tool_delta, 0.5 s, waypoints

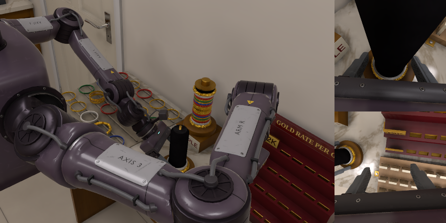R 204 629 586, 2 96 28, 78 16 -60, 78. L 65 750 732, 71 64 -27, -36 1 -93, 84. Base. Camera 797, 3 61 79, 100 -5 0

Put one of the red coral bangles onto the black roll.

R500500500 L419406373502500498497 B500500500
